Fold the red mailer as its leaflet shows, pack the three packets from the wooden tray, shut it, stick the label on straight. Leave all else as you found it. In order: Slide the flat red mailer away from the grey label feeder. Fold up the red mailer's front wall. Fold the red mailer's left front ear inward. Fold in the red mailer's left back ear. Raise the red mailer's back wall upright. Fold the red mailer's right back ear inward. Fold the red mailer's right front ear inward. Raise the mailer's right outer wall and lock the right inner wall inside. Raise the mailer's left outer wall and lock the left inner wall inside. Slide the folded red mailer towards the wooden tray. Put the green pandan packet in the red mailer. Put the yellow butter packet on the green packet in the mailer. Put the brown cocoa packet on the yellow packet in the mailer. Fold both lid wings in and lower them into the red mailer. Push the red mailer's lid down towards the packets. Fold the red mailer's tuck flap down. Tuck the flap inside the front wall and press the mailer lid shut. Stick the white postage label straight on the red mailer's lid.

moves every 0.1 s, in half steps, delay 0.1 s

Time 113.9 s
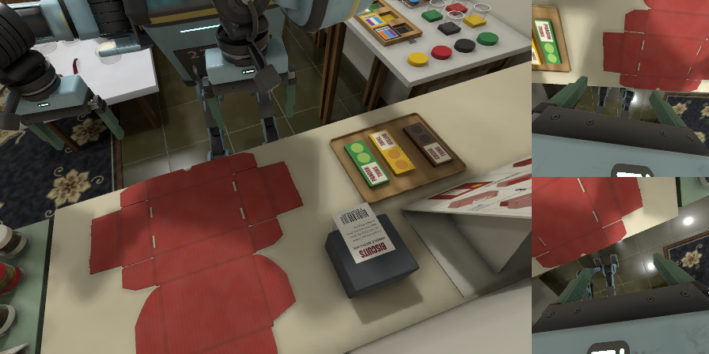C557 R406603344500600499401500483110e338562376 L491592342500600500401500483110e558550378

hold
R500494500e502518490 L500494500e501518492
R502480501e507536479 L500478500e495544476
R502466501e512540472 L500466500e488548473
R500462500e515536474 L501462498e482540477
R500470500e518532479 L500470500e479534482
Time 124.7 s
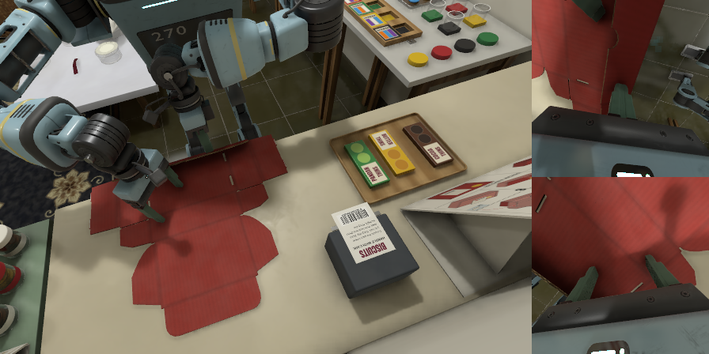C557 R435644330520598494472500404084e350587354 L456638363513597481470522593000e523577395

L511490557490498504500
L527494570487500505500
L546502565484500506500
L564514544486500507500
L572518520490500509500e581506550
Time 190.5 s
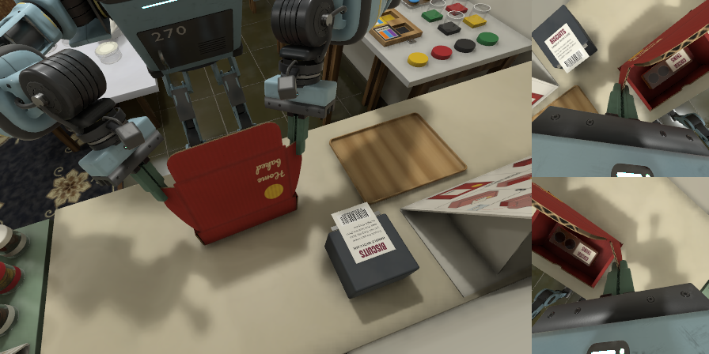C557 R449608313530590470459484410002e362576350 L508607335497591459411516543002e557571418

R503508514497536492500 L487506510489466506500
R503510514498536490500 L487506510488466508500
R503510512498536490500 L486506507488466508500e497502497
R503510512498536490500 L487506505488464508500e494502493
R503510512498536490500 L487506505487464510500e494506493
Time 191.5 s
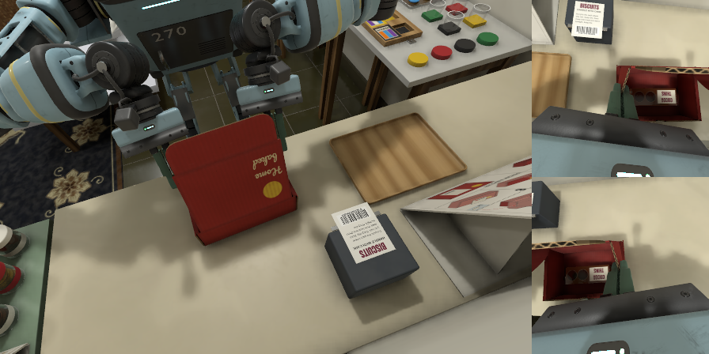C557 R453611321524580445411496455002e364581350 L501611339517581444403506478002e555575415

R506512507495534485500e522516499 L490508504485468511500
R499518508486522487500 L492514508479480504500
R492524509475510492500 L496520516472494495500
R489530511469504491500 L497524518469500491500
R489530511468504493500 L497526516467500490500
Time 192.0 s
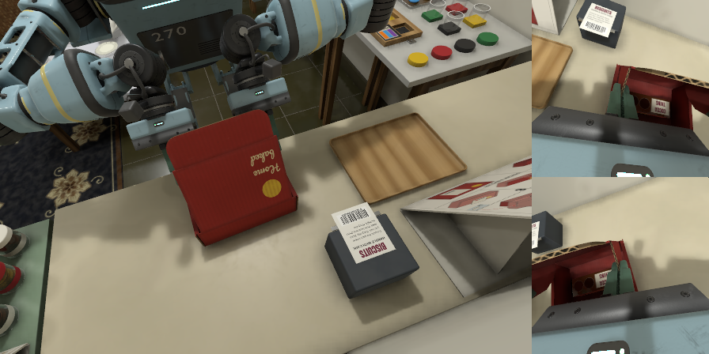C557 R454614325525568431405505471002e366586350 L498614341527568432408498462002e553579413

R491532507466504492500 L498526514467500490500e505528509
R491532505466504492500 L498528514467500490500e503530508
R490532502468504493500 L496528514467502490500e500534506
R491530501468504493520 L497526512469502491500
R492522499480504496500 L499516508480502496500
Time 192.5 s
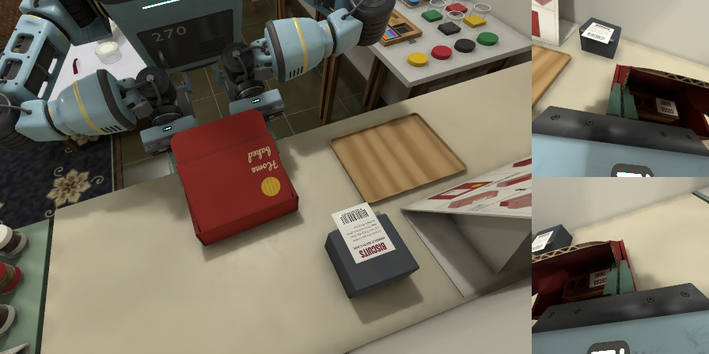C557 R452622328531541414405505468002e362595352 L497622344532541415407497463002e553588414

hold
hold
R500498506
R490486535e501496498
R477476560e498494499
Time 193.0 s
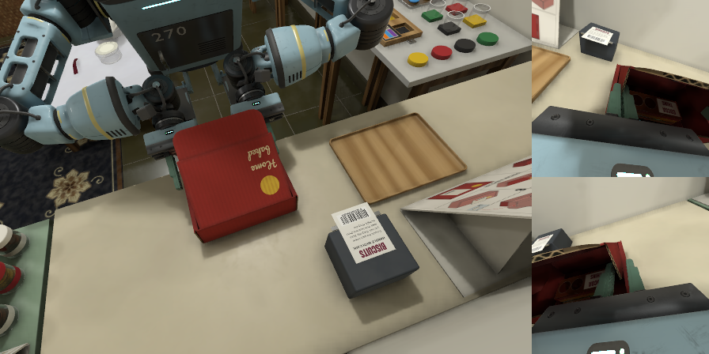C557 R451623329530536412405505470022e362599353 L497623345532536413407496464002e553591415

R461480540e477492503
R449492502502498501500e445490512
R440498477510488502500e402470521
R435496468519478501500e370450536
R443492465522474500500e377444545
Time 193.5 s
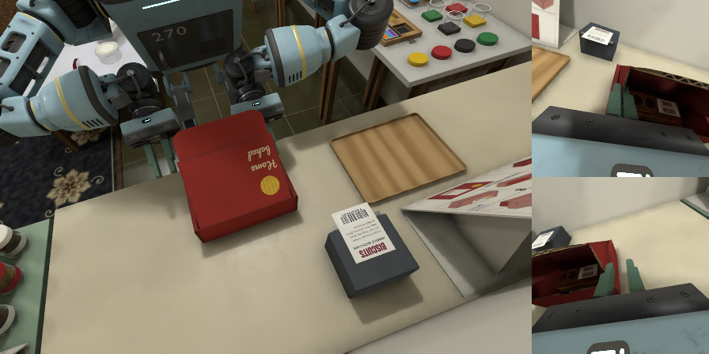C557 R439620333535540415407505464022e350595355 L497623345532536413407496464002e553591415

R456490466523474501500e400446547
R472486464523472501500
R483484463524472499540
R496484464522472499540
R509482465522472499540
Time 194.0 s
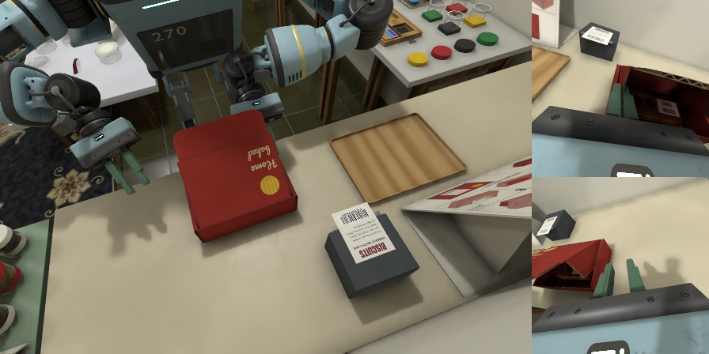C557 R430617323553557437418514444030e326581366 L497623345532536413407496464002e553591415

R521484466523472501540
R531484468523472501540
R541486470523472501532
R548488473522472500500e549480466
R557490478522472500500
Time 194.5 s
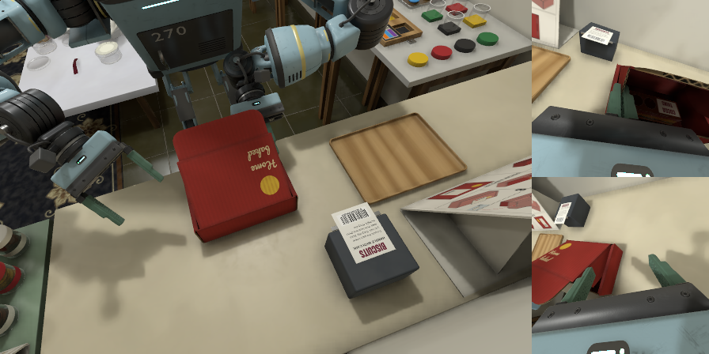C557 R437613314565568466435527429098e329574363 L497623345532537413407496464002e553591415

R564492482523472501500
R573498487523472501500
R579500492522472500500
R583504498522472500500
R587508504522472500500e611512473
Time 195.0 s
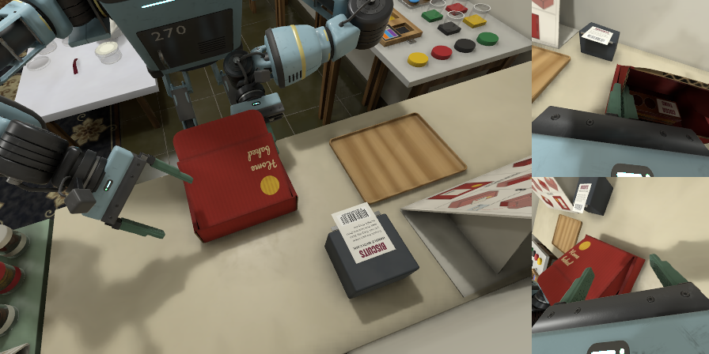C557 R456612310569572498454542422098e351575353 L497623345532536413407496464002e553590415

R591516510522472500500e621514482
R585518514520476500500e617514491
R557524515511486500500
R525532513
R506536511500500500500
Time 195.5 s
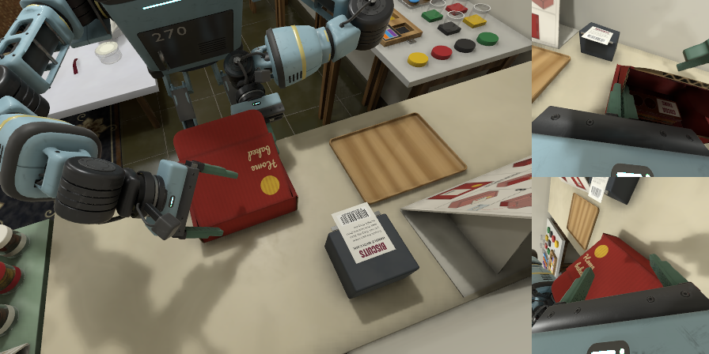C557 R476617313567571524470555422098e380579348 L497623345532536413407496464002e553591415

R503536512
R503530508
R502524505
R501512503
hold
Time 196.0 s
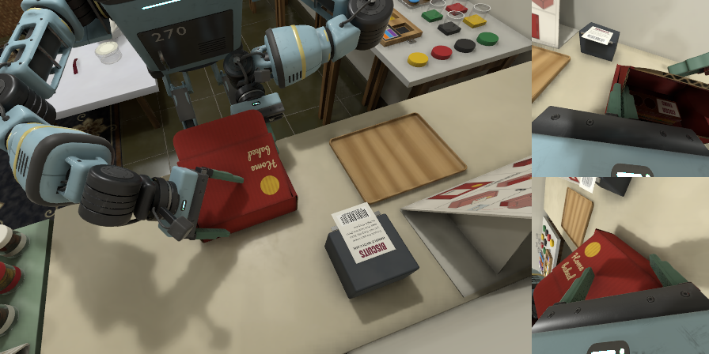C557 R477625316567571524470555422098e379583349 L497623345532536413407496464002e553591415

R500500500
hold
L500500500498500499518
hold
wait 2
L498498506
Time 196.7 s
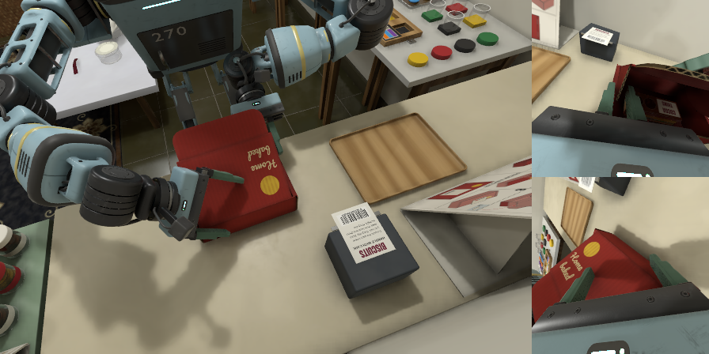C557 R477625316567571524470555422098e379584349 L497623345532536412407496464020e553591415

L490488533
L480474563502500501510e497494497
L456468573514506497500e486482481
L435466566525512491500e464478463
L419460548531514487500e440474446
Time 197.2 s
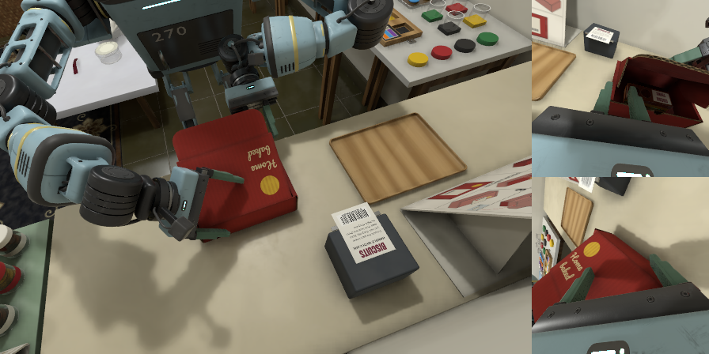C557 R477625316567571524470555422098e379584349 L492619356531539413406498466030e552589414

L410452529533516488500e426448438
L407444510533516490500e421412440
L408440496533516490500e418386452
L412442482533516490500e422376469
L421448471533516490500e429382487
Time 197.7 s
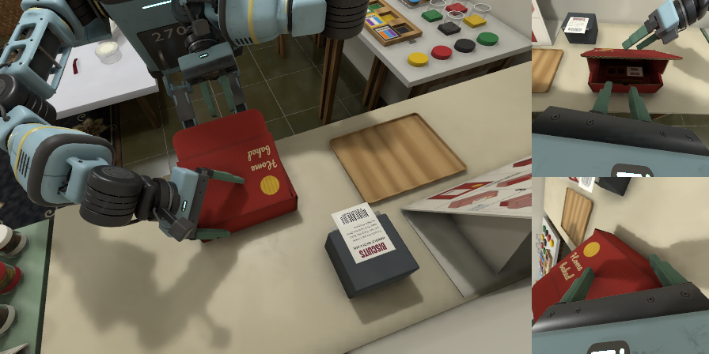C557 R477625316567571524470555422098e379584349 L469605362524560424403516482030e533571399

L435454457533516490500e441410497
L450464453530516491500e453448498
L474482469519510495500e473480497
hold
L501500498
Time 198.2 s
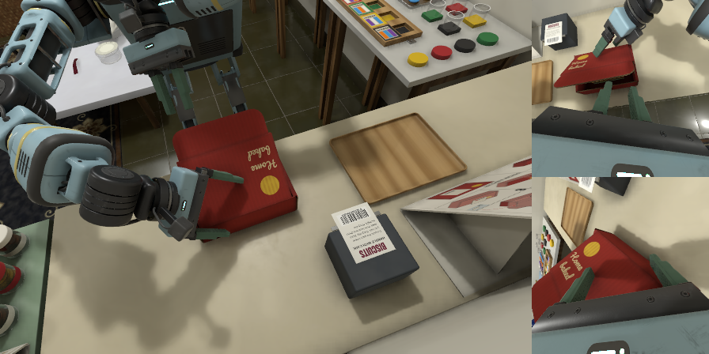C557 R477625316567570524470555422098e379584349 L453595353522577439404527500030e518551397

hold
L501502498
L505508489
L509514478
L510518472
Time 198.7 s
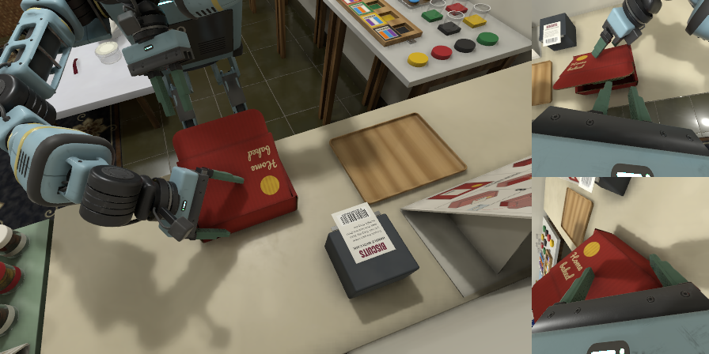C557 R477625316567570524470555422098e379584349 L454595352521577439404527500030e519552397

L509522473
L505532487
L499544502
L495556511
L494562515e492528492
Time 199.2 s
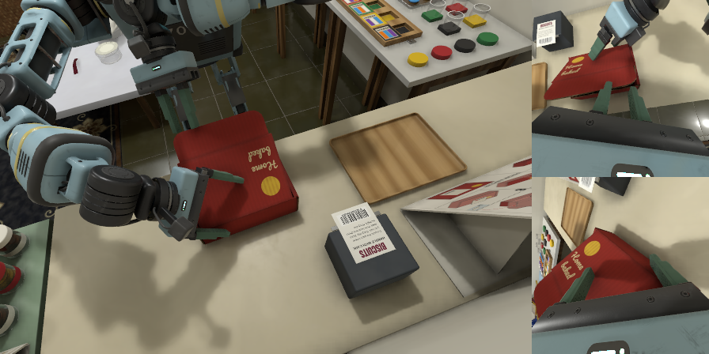C557 R477625316567571524470555422098e379584349 L455603347521577439404527500030e519557396

L499556508e496524494
L500550500e502524496
L502542494500500500500
L505534489
L509532478
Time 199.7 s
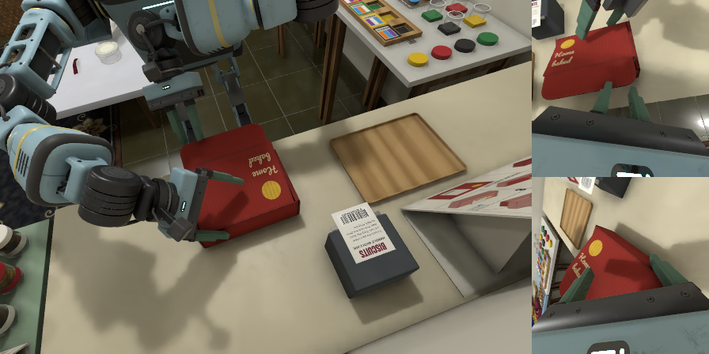C557 R477625315567571522470553421099e379584349 L454616351522577440404527500030e518563394

L513536469500502500500
R499502517504498502500 L516538463510508498500
R496504520500494500500 L516534468519516495500
R493506512496492498500 L513518475523520497500
R493510510494488498500 L511504479523520497500
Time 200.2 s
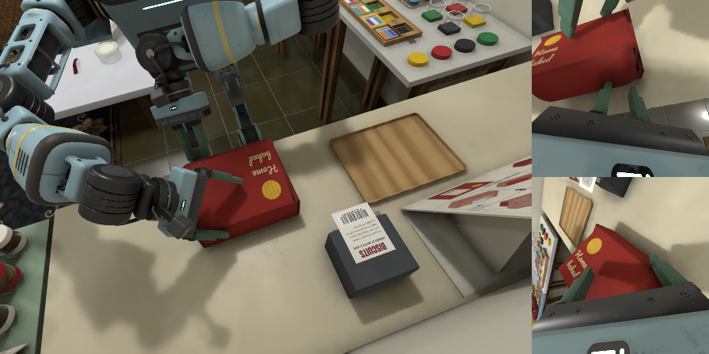C557 R476625315567571522472552419099e378584349 L456624346520581446404529507030e519568394

R495516507493488497500 L508502486522514500500e507494503
R493520506493488497500 L504508495518506503500
R493526506492490499500 L500508500517502507500
R494530504491490501500 L498506506513500505500
R494532504490490502500 L491502527502500501500
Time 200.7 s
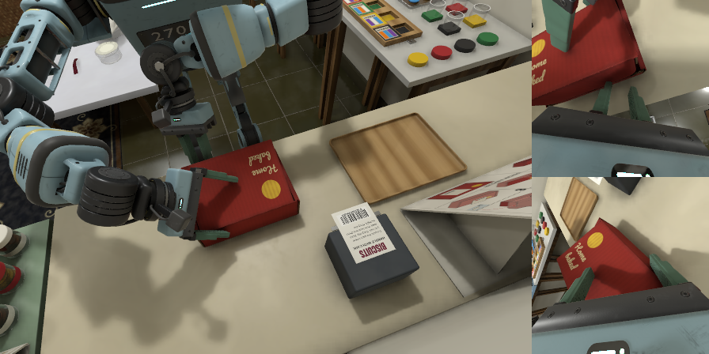C557 R475626316569569523482547413098e376586349 L457626344514591461405524522030e521568395

R493538506490490504500 L485498546491500496500
R492542508488488503500 L488494534
R492550509485486505500 L495496513
R492558508484486506500
R492564509483486508500 L501500498500500500500
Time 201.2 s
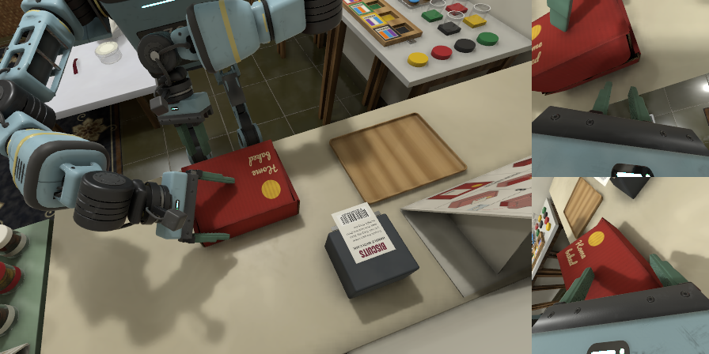C557 R474626315571566524490543410099e376588349 L455626351515590459406525521030e521568395

R493566512
hold
hold
R496564516485490515500
hold
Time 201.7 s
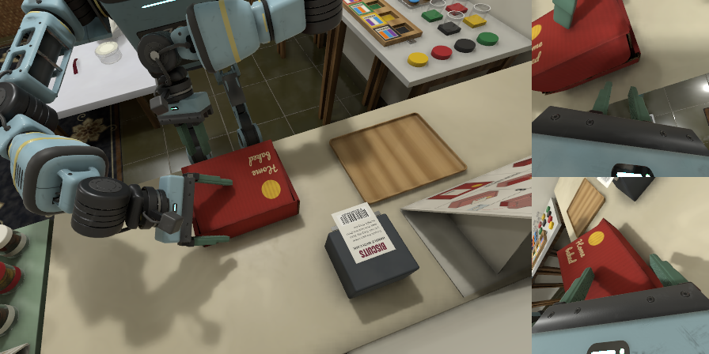C557 R474626314572564525493543410099e376589350 L455626351515590459406525521030e521568395

hold
R494564515
hold
L502502496
L500502496
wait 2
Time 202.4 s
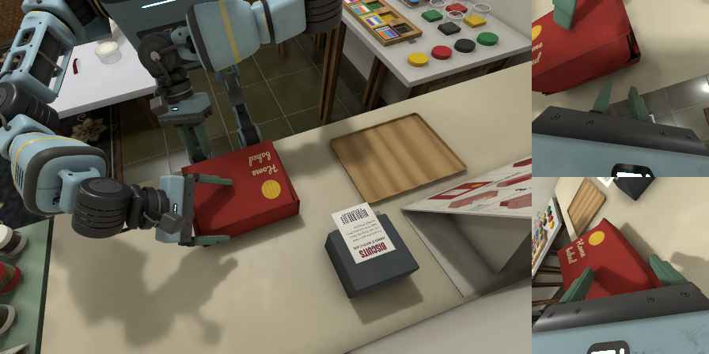C557 R474626314572564526493543410099e376589350 L455626351515590459406525521030e521568395

hold
R498552514490498518500 L510496472493500497500
R503540514498506521500 L519492449487500495500e496488500
R505526513502510520500 L515494461491500496500
R507510509504510517500
R507502505503508512500 L502504494
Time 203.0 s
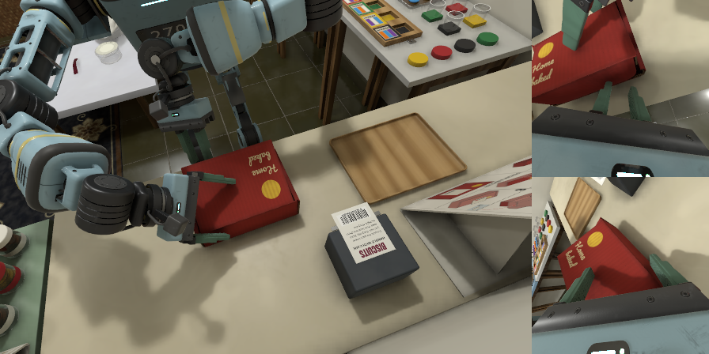C557 R475627316570567526485549414098e377587350 L457625344517587453406529520030e521566395

R506496500501508509500 L505502489
R504496502500504504500 L508502482
L509502478
R498502504496496500500 L507504483502500501500
R498506506494492500500 L504506491504500502500
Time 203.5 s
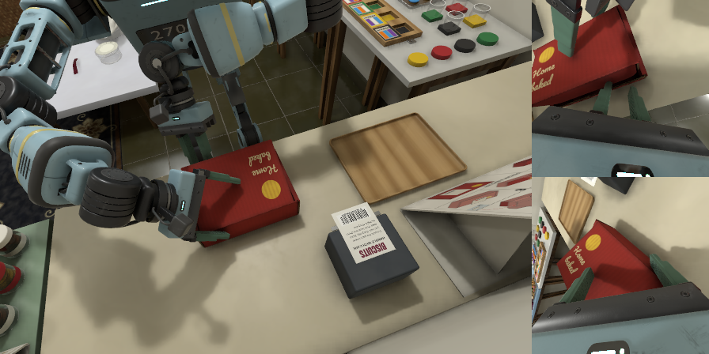C557 R476626316567570523477550416099e378585349 L458625341517587453406529520030e521567395

R496512505494492498500 L501508498509500504500
R496516505494492498500 L500510500513500505500
R497516503496494500500 L500508500509500504500
hold
hold
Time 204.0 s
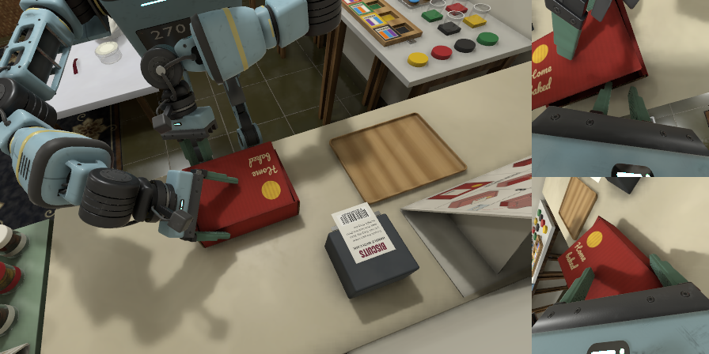C557 R475627316568570524483546413098e377586350 L458627341514591461405524521030e521568395

hold
R497516503495496502500 L492498523496500498500
R495522502491492501500 L485496546
R495528502487488499500 L489496537496500498500
R494524500488488497500
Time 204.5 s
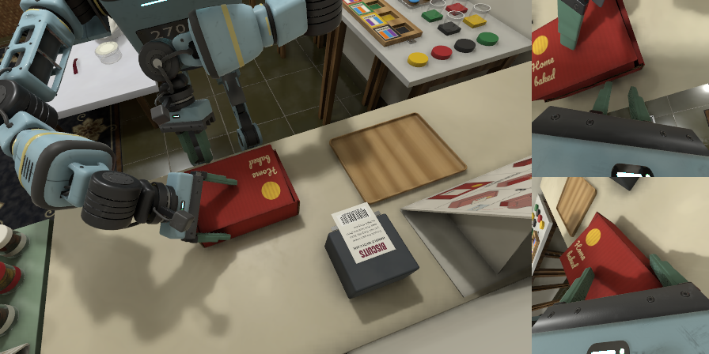C557 R474629316567570524487543411098e377587350 L456626347515590459405525521030e521568395

R494524498488490497500
R495522496490492498500
R497514497494494500500
hold
L500500500
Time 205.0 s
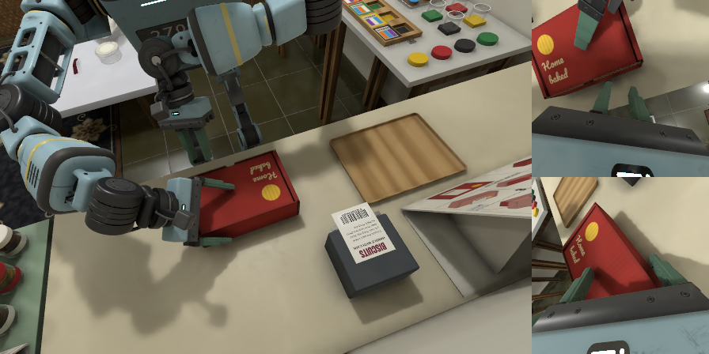C557 R473633316567570524494537407098e377590350 L456626348515590459406525521030e521568395

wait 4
L499500502
hold
hold
hold
L511488515494508489500
R499502497 L522476529487518475500
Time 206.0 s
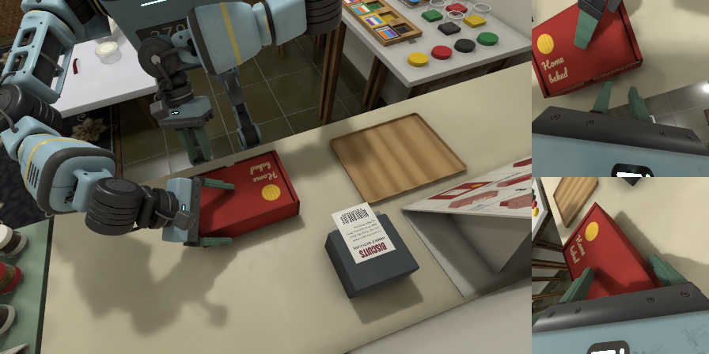C557 R473633316567570524495537407098e377590350 L456626348515590459406525521030e521568395

R497474492499508508500 L538472529485520470500
R497444488500518515460 L555476519485520470500e527458514
R491440490502524520460e496462494 L575476508485520470500e541456522
R486460496503528523460e492446492 L588478498485520470500e550462530
R486476498504530526460 L597484487486518470500e559474534
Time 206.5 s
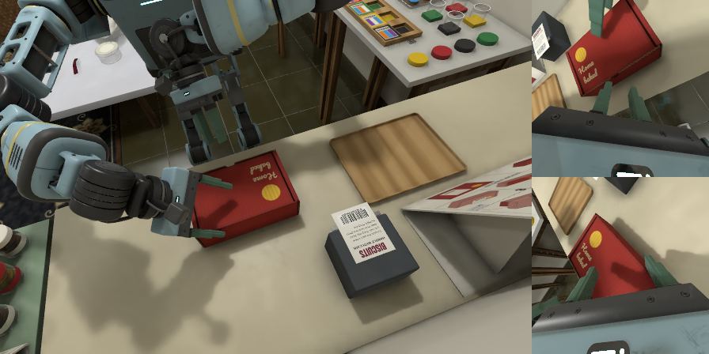C557 R472624314562576518481537409075e376583349 L468619354528577443420552531030e527558398

R484472496504530526469 L603484478485518470500e563472540
R483478499504530526500 L608488472485520470500e564478544
R484478497505530524500 L606490465486520470500e565486547
R486480498505530524500 L607494458486518470500e560490547
R486482498504530526500 L605498453484518471500e551500543
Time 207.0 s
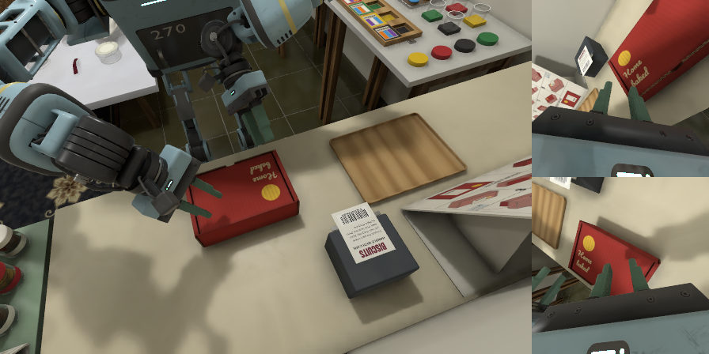C557 R468617313546588505448532420030e376569349 L496615347536560428445576535030e544552409

R483484499504528526500 L599498446484518471500e545504538
R484484497505528524500 L592500441485520470500e545522537
R484486497505530524500 L584504436485520470500e543542531
R484490497504530526500 L573510435486518472500e537558525
R486488498504530526500 L554508440487516475500e521546511
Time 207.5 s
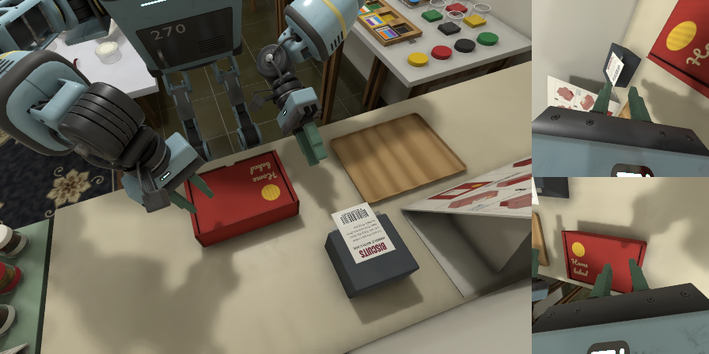C557 R464613313525597499423520440030e382560350 L522616332535538414474592531030e557556420

R484490497505530524500 L533508449488514477500e509540504
R484490497505528524500 L513504469492510488500
R483496499505526524500 L504506491
R491496501503516514500 L501498498
R496500500500506504500
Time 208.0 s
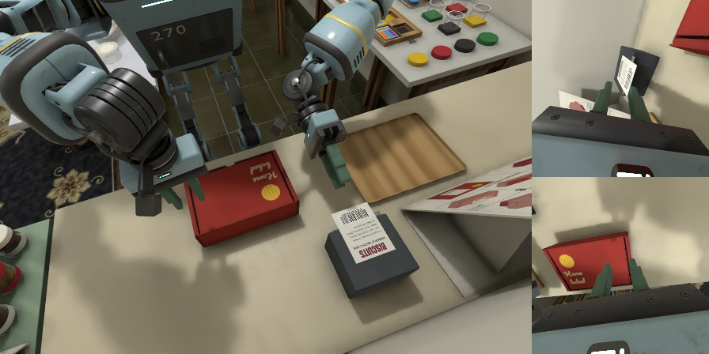C557 R459611312502600500407502464030e392556352 L530617322530526408492596525030e560564421

hold
hold
L504522491
L509542478
L512544466
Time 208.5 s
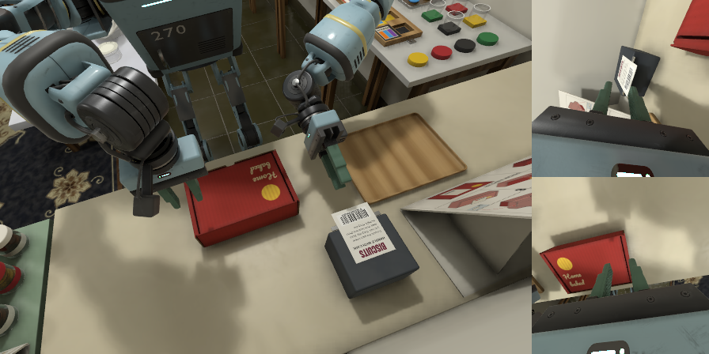C557 R459611312500600500406500466030e393556352 L531619321530526408492596525030e560566421

L515532459
L515518461
L511508468e482502481
L506500481e488496488
Le497502497
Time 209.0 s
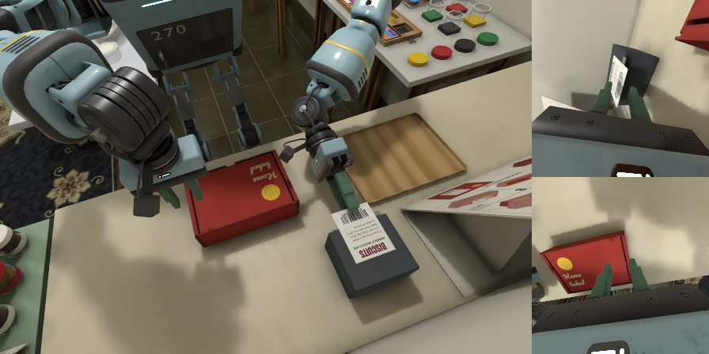C557 R459611312500600500406500466030e393555352 L534626311530526408491596525030e556571416

R500502500
L502500501500500500470
hold
hold
hold
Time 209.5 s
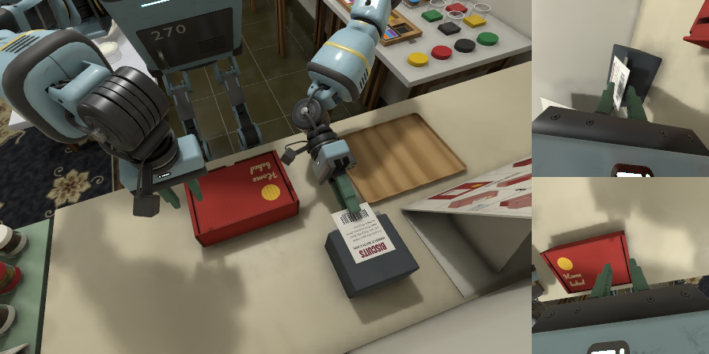C557 R459611312500600500406500466030e393556352 L535626311530526408492597525014e555571416

hold
hold
L500508500
L502496496
L503482488
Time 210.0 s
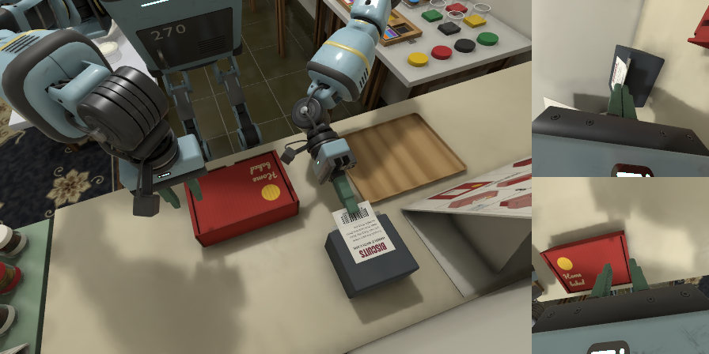C557 R459611312500600500406500466030e393556352 L535625310530525408492597524000e555571416

L509458473
L511442463e490464493
L512434462e486456492
L505432467
L468450498
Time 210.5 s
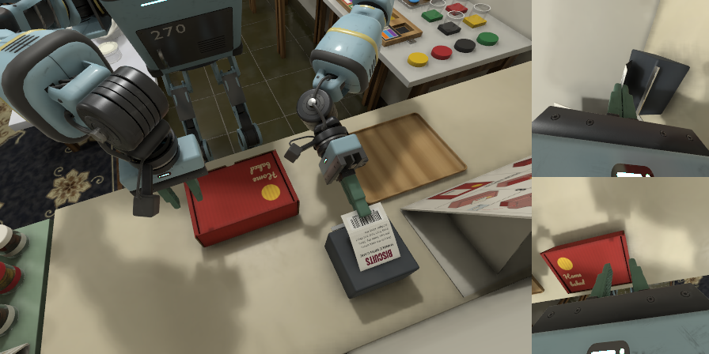C557 R459611312500600500406500466030e393555352 L537613303530526408492597525000e553564414

L428468531500498500500
L407488550e483482489
L406496553e477482484
L408502552
L406506553
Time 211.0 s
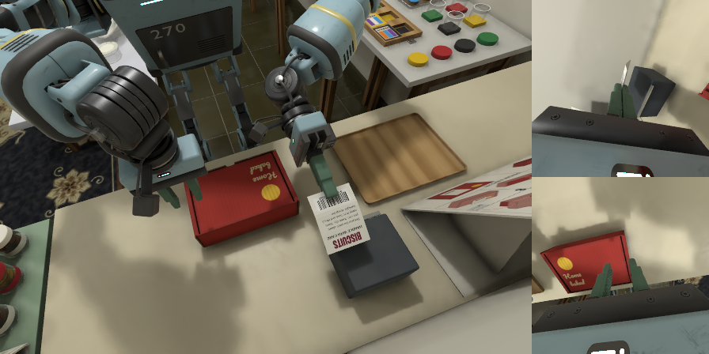C557 R459610312500600500406500466030e393555352 L520606310531526409491597525000e550557412

L406506552500498500500
L406510552e453500467
L405512549
L406514547
L405516545
